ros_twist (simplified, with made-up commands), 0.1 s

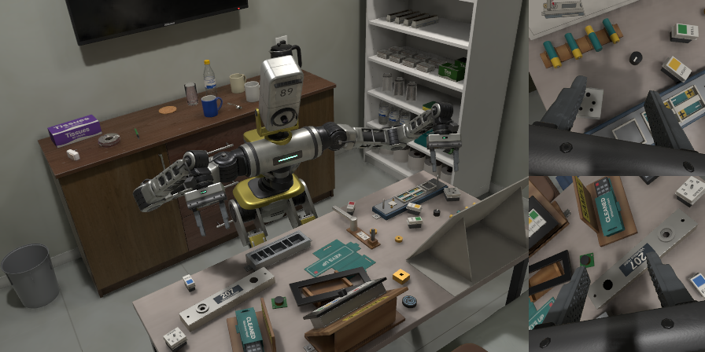R 430 -382 227, 69 -5 -72, -26 -95 -18, 61. L 385 486 132, 54 -29 -79, -49 -87 -2, 63. Base. Camera 1563 -636 1084, -80 30 -52, 39 91 -9

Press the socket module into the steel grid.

right_twist: {linear: {x: 0.088, y: -0.106, z: -0.059}, angular: {x: -0.07, y: 0.11, z: -0.65}}
right_gripper: {position: 0.061}
left_twist: {linear: {x: 0.036, y: 0.074, z: -0.154}, angular: {x: 0.05, y: 0.13, z: 0.14}}
left_gripper: {position: 0.063}
cmd_vel: {linear: {x: 0.000, y: 0.000}, angular: {z: 0.00}}
